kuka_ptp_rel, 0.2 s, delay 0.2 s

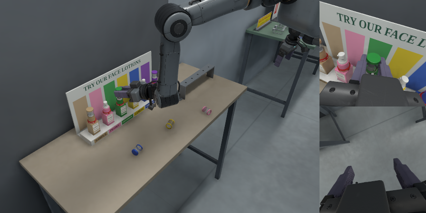R joints -29 10 -7 129 -6 -89 2, 299 -238 933, 19 -6 -98, 25 -96 11, 94. L joints 24 80 -112 85 70 -45 100, 299 715 974, 71 65 -27, 67 -74 0, 29. Torso joints 579. Base. Camera -647 919 1611, 73 -31 -60, -39 -92 0

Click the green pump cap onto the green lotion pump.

L: PTP_REL {A1 -0.26, A2 -0.52, A3 0.00, A4 -0.62, A5 0.05, A6 -0.12, A7 0.25}
L: GRIP(19.2)
